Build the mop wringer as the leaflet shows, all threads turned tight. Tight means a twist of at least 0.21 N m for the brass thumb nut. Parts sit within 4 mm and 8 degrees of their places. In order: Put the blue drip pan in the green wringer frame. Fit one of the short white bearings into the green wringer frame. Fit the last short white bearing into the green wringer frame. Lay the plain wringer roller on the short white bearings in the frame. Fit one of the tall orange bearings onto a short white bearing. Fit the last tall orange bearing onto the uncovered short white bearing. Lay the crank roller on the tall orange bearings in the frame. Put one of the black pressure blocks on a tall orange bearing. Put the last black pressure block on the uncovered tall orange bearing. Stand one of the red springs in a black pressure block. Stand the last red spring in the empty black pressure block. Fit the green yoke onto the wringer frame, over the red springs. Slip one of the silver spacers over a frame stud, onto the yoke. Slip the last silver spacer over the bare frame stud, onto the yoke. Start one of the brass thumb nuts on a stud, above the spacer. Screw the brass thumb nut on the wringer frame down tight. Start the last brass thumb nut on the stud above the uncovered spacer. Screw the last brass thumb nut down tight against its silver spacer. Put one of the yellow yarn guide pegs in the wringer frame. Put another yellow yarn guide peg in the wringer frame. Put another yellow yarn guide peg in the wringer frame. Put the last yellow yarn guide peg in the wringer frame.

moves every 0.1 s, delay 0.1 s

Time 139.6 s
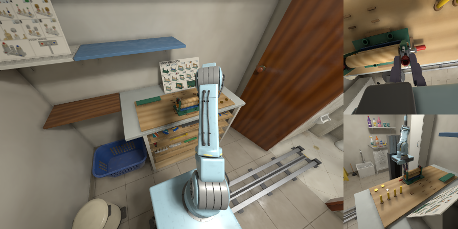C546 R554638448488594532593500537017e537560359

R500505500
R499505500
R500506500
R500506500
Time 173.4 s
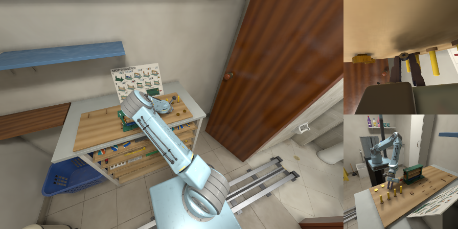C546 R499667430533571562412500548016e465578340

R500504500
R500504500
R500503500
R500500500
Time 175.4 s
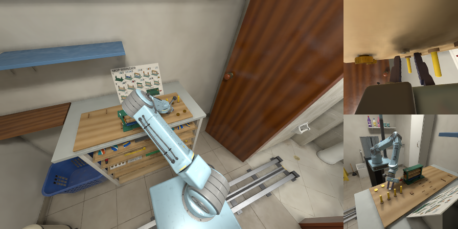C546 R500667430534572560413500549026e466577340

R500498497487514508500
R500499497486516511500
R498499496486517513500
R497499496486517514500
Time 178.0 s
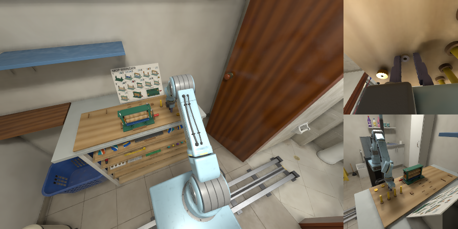C546 R497670427500600500464500593021e511570363

hold
hold
hold
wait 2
R500486500e496493495
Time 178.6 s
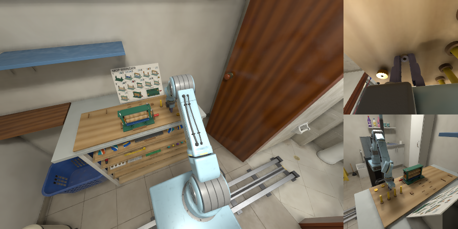C546 R497670427500600500464500593016e511570363

R499471500e497485490
R494457498
R490451495
R483449491
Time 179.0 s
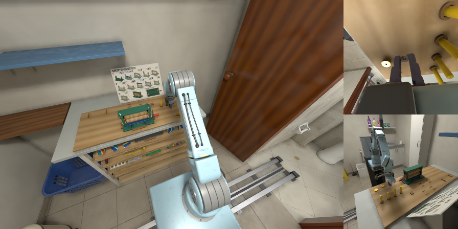C546 R495656426499600500464500593016e510565359

R476453488
R467460485
R461467481
R456474478
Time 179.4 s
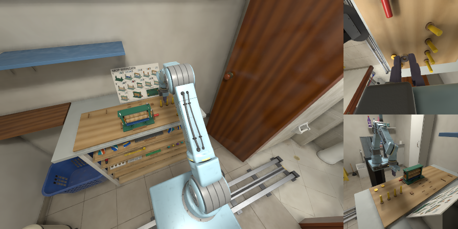C546 R484637420499600500464500593016e507554350

R454481477
R452487477
R451491476
R450494476e474500485
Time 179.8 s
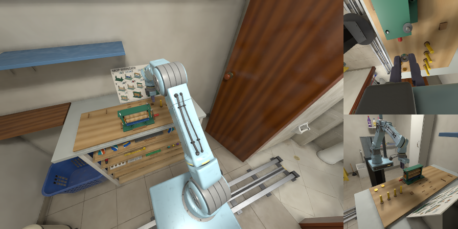C546 R464629410499600500464500593016e498550342

R449496475
R450498475
R450498475
R450498476
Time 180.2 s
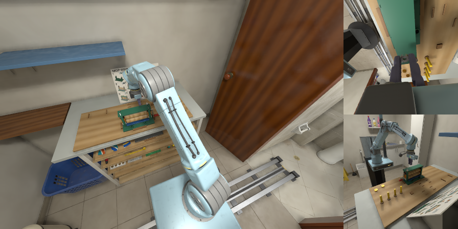C546 R442627399499600499464500593016e488551336

R449499475
R452501476
R455503478
R467509484
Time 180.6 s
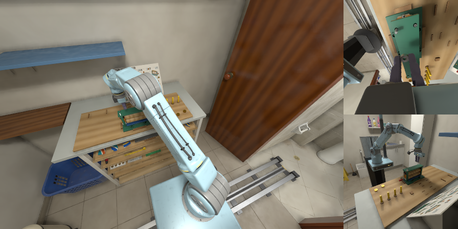C546 R421627388499600499464501593016e477555332

R481512491
R493507496
R498502498
hold
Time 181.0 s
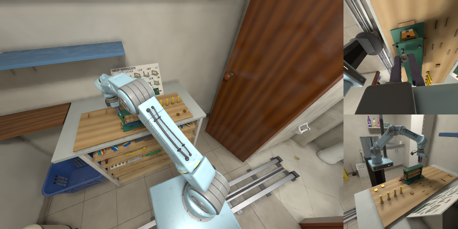C546 R413630384499600499464501593016e471560330

hold
hold
R500502499
R500504499501500500500
R500505499
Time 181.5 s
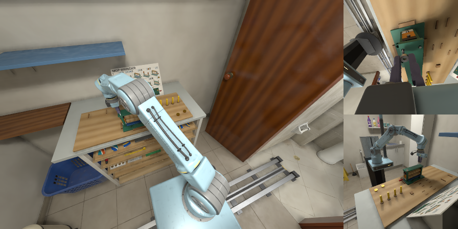C546 R413631384499600499464500593016e471560330

R500505499
R500506500
R500506500
R500507500
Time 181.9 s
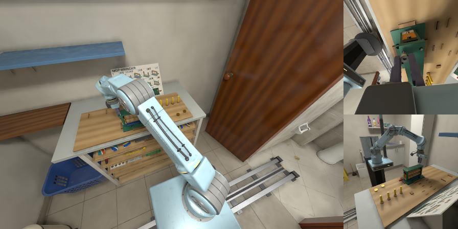C546 R413633383499600500464500593016e471560330

R500508501
R500505501
R500505501
R500506500
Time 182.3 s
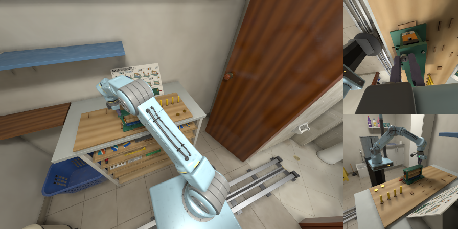C546 R413636383499600500464500593016e470560331

R500505500
R500503500
hold
hold
R500501500500500500510
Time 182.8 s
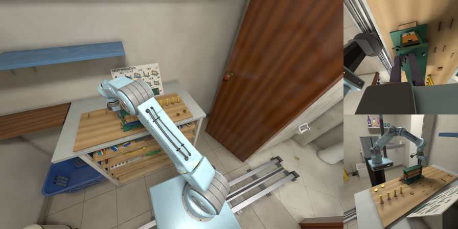C546 R413638383499600500464500593016e470561331

R500501500500500500509
hold
hold
hold
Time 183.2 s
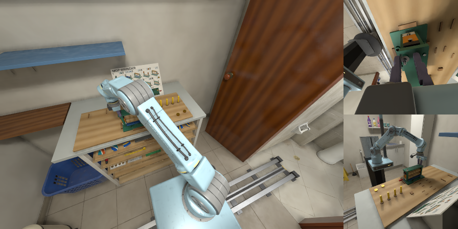C546 R413638383499600500464500593025e470561331

hold
R500499499
R501497498
R504489499
R509482502
R524484507
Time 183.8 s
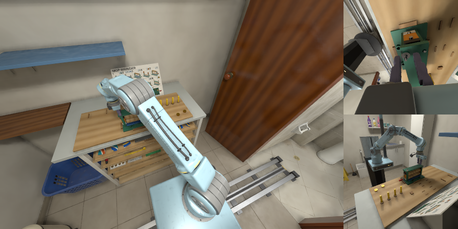C546 R415635383499600500464500593025e471559330

R540490512500500500513e521481499
R549496515
R551499515
R553501515
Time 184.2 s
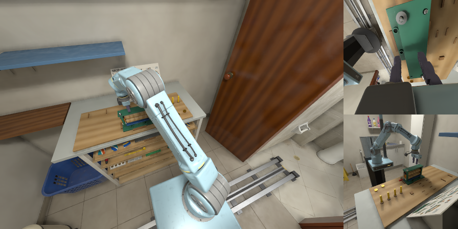C546 R432631389499600500464499593038e480552330

R553502515
R552502515
R553502515499500499500
R553502515
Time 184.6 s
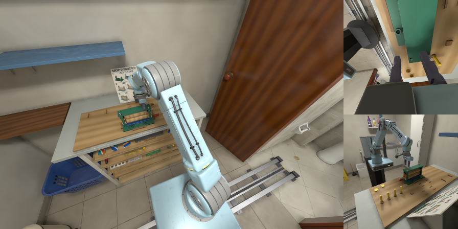C546 R455632395499600500464499593038e492546332

R553503516
R552502516
R552502515e521496506
R552502515
